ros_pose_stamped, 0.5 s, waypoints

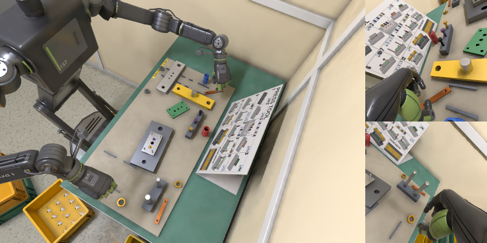R 460 -327 177, 0 0 -100, 100 8 0, 14, tips 15 26 125, 15 67 125, 6 43 74, -10 41 66, -21 39 60. L 610 335 53, 0 0 -100, -65 76 0, 14, tips 17 -26 107, 17 -67 107, 6 -44 74, -10 -40 66, -21 -39 60. Base. Camera 719 -380 972, -16 44 -88, 89 46 7
right_pose: {position: {x: 0.4597, y: -0.3274, z: 0.1771}, orientation: {x: 0.676, y: 0.737, z: -0.001, w: 0.001}}
right_gripper: {position: 0.0144}
right_thumb: {thumb_x: 0.0150, thumb_y: 0.0260, thumb_z: 0.1248}
right_index: {index_x: 0.0149, index_y: 0.0675, index_z: 0.1252}
right_middle: {middle_x: 0.0061, middle_y: 0.0434, middle_z: 0.0739}
right_ring: {ring_x: -0.0097, ring_y: 0.0407, ring_z: 0.0660}
right_little: {little_x: -0.0209, little_y: 0.0388, little_z: 0.0599}
left_pose: {position: {x: 0.6099, y: 0.3352, z: 0.0535}, orientation: {x: -0.349, y: 0.937, z: -0.001, w: 0.001}}
left_gripper: {position: 0.0140}
left_thumb: {thumb_x: 0.0172, thumb_y: -0.0265, thumb_z: 0.1066}
left_index: {index_x: 0.0174, index_y: -0.0673, index_z: 0.1073}
left_middle: {middle_x: 0.0062, middle_y: -0.0436, middle_z: 0.0742}
left_ring: {ring_x: -0.0101, ring_y: -0.0401, ring_z: 0.0661}
left_little: {little_x: -0.0215, little_y: -0.0395, little_z: 0.0596}
base: {forward: 0.0000, left: 0.0000, turn_left: 0.000}

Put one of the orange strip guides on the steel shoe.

right_pose: {position: {x: 0.4596, y: -0.3274, z: 0.1771}, orientation: {x: 0.676, y: 0.736, z: -0.001, w: 0.001}}
right_gripper: {position: 0.0142}
right_thumb: {thumb_x: 0.0151, thumb_y: 0.0254, thumb_z: 0.1248}
right_index: {index_x: 0.0148, index_y: 0.0669, index_z: 0.1252}
right_middle: {middle_x: 0.0060, middle_y: 0.0435, middle_z: 0.0739}
right_little: {little_x: -0.0207, little_y: 0.0388, little_z: 0.0601}
left_pose: {position: {x: 0.6111, y: 0.3355, z: 0.0027}, orientation: {x: -0.350, y: 0.937, z: -0.001, w: 0.001}}
left_thumb: {thumb_x: 0.0172, thumb_y: -0.0266, thumb_z: 0.1066}
left_index: {index_x: 0.0173, index_y: -0.0670, index_z: 0.1075}
left_middle: {middle_x: 0.0063, middle_y: -0.0436, middle_z: 0.0739}
left_ring: {ring_x: -0.0101, ring_y: -0.0403, ring_z: 0.0663}
left_little: {little_x: -0.0213, little_y: -0.0397, little_z: 0.0597}
base: {forward: -0.0002, left: 0.0001, turn_left: 0.000}
